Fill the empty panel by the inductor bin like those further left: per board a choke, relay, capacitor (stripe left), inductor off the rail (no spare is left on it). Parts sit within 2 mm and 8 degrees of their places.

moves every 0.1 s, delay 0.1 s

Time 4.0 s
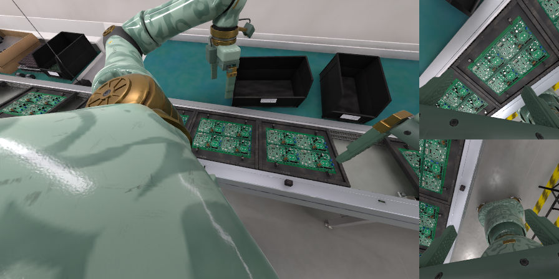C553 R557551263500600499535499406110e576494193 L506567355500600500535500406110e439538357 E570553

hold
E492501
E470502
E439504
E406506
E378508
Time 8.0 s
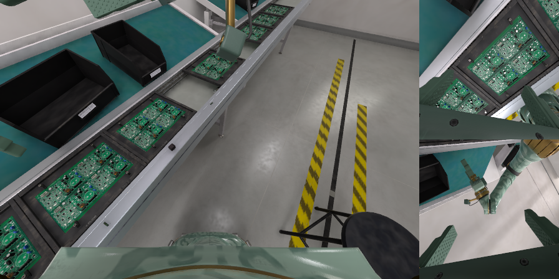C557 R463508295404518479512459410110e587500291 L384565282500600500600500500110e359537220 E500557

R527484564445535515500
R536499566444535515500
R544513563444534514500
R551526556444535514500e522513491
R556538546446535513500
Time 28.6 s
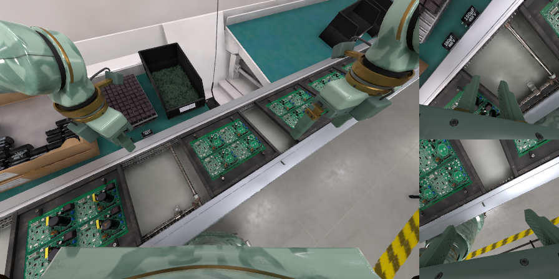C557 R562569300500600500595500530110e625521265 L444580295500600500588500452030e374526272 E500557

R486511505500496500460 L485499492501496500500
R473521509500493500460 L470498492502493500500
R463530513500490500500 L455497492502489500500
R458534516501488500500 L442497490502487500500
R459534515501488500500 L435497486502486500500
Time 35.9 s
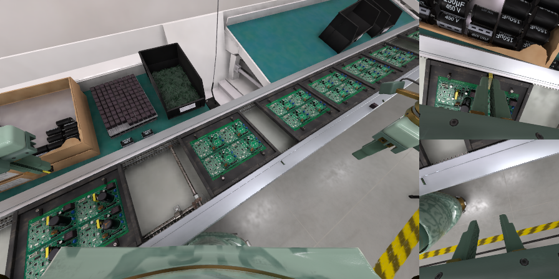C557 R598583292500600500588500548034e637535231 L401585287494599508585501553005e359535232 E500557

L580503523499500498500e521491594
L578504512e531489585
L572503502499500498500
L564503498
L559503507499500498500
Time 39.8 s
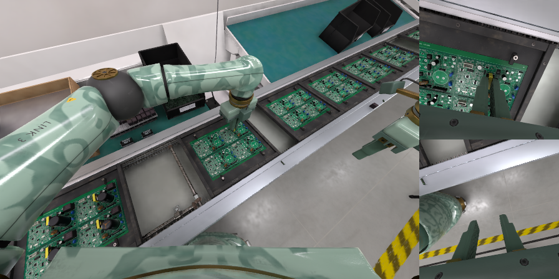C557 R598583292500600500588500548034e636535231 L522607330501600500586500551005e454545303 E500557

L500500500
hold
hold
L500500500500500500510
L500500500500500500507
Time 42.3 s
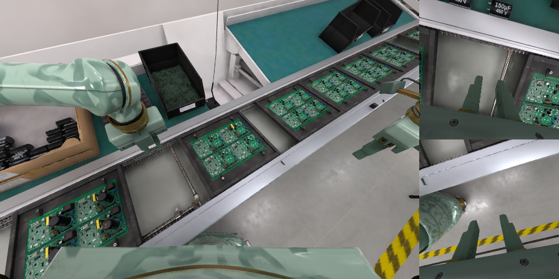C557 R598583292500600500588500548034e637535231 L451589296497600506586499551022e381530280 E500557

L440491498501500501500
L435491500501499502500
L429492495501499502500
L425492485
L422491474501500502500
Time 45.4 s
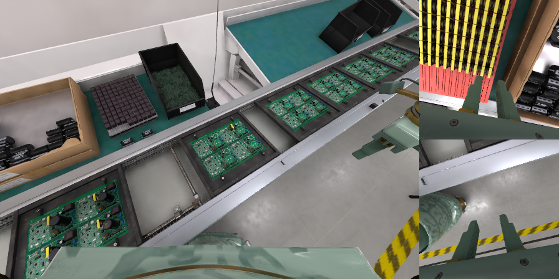C557 R598583293500600500588500548034e637535231 L320577276487598512585504553017e362546210 E500557

L500523504487495520500
L498519502491497514500
L497513499
L498506499
L500502499500500500491
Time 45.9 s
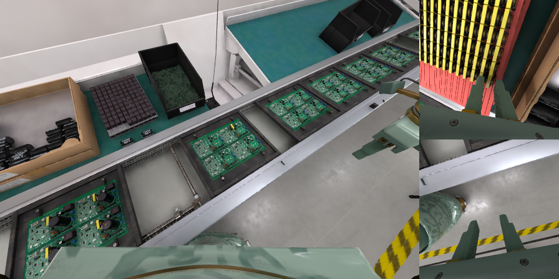C557 R598583293500600500588500548034e637535231 L319587278463593495577534555017e361545211 E500557

hold
hold
hold
hold
L500499500500500500497
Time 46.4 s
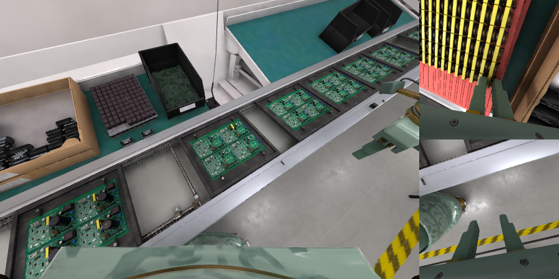C557 R598583292500600500588500548034e637535231 L319587278463593495577534555010e361545211 E500557

L500499500500500500497
L499500499500500500497
L499500499
L500500499
L503501495
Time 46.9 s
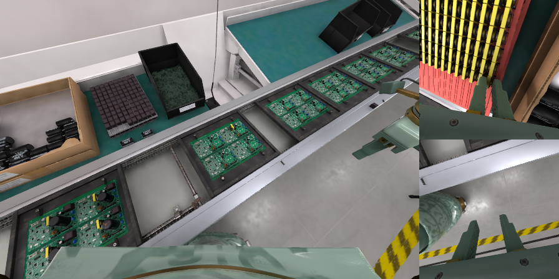C557 R598583292500600500588500548034e637535231 L319587278463593495577533555010e361545211 E500557

L506501490
L507501488
L506502489
L503501493
L501500497500499500510
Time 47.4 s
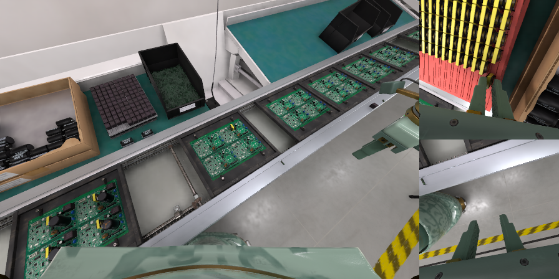C557 R598583292500600500588500548034e637535231 L322588273463593496577533555010e363546206 E500557

L500500499
L500500500500500500500
hold
L500499500501500499500e501504499
L500499500503501495500e501505499
L500499499506502491500
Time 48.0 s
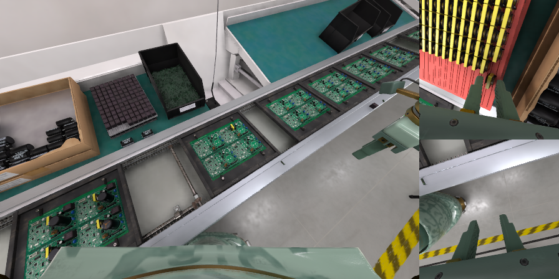C557 R598583292500600500588500548034e637535231 L322588273463593496577533555020e363547206 E500557

L500499499508503487500
L500498499510503485500
L500498499509503486500e502507498
L500498499508502489489
L500500500504501494500
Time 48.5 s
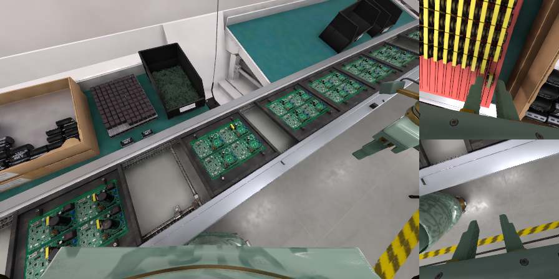C557 R598583292500600500588500548034e637535231 L322587272486598511584506554020e364550204 E500557

L500501500
L500501500
hold
hold
L500500500500500500491
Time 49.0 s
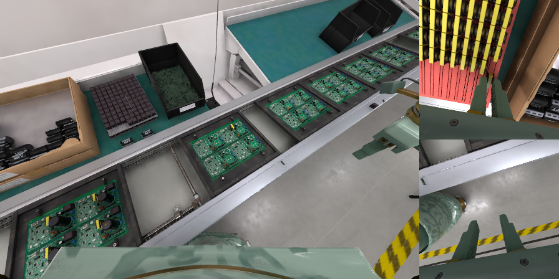C557 R598583292500600500588500548034e637535231 L322587272491599515584499554009e364550204 E500557

hold
hold
hold
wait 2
L501492498
L503484494
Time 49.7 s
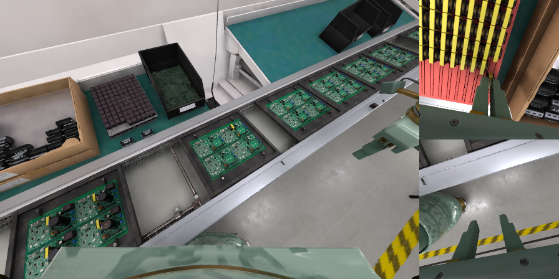C557 R598583292500600500588500548034e637535231 L322587272491599515584499554005e364550204 E500557

L511479481e505502486
L520480466
L528488454
L535496448e528506452
L544500452e533507451
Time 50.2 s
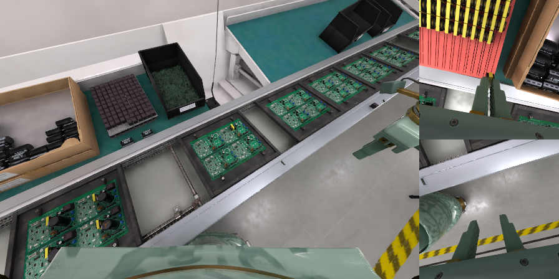C557 R598583292500600500588500548034e637535231 L330579259491598515584500554005e369551192 E500557

L552502463e533502457
L559503486498501498500e523494470
L562503507e509489487
L557504520498500497500e495487502
L551504527e485485514
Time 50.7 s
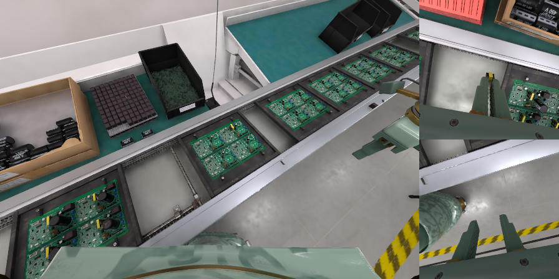C557 R598583292500600500588500548034e637535231 L361580247491599513585501553005e381550174 E500557

L539504536499501498500e474483528
L530504545499501498500e466483544
L534505555499500498500e462482563
L544504559499500499500e463482575
L560503559499501499500e471479594
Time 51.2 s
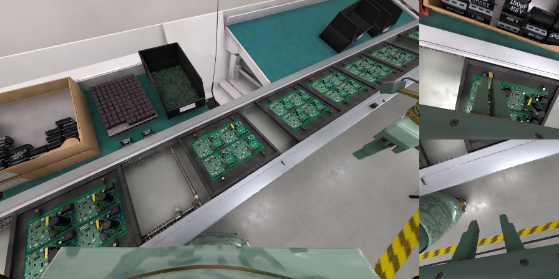C557 R598583292500600500588500548034e637535230 L382582271494599510585500553005e364539201 E500557

L574503556499501499500e483482607
L587504547e500487616
L597503535500500499500
L596503517499500498500
L591504502
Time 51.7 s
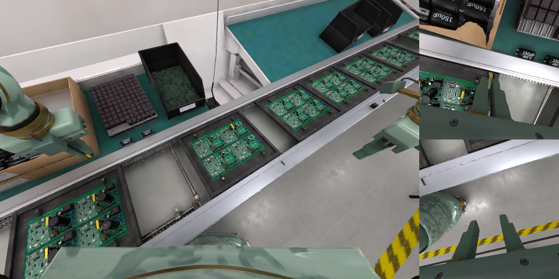C557 R598583292500600500588500548034e637535230 L421584294494600508585501552005e363532250 E500557

L579504491499500498500
L569504485499501498500
L560504485499501498500
L554504491499500498500
L555504505498500498500
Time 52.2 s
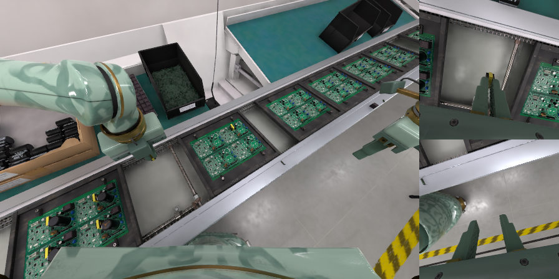C557 R598583292500600500588500548034e637535231 L462587290496600505586501552005e391527289 E500557

L560504518e558505528
L562504524499500498500e558508522
L563504524e558509517
L563503525500501498500e558510512
L563503525499501498500e558510507
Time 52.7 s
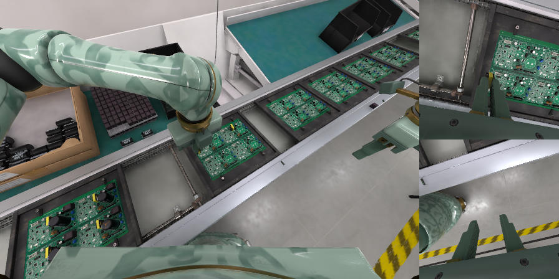C557 R598583292500600500588500548034e637535231 L494590298498600502586501552005e422528303 E500557

L563504525e559511501
L562506524500500498500e559513496
L552516520
L539526516
L521526510
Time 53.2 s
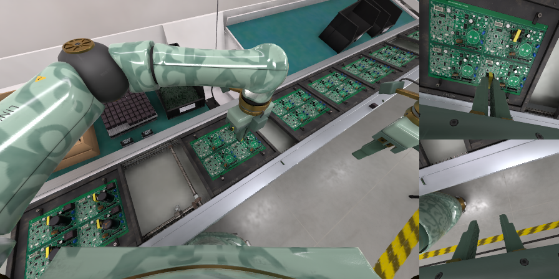C557 R598584293500600500588500548034e636535231 L527596311499600499586501551005e457538302 E500557

L508520504
L501511501500500499500
hold
hold
hold
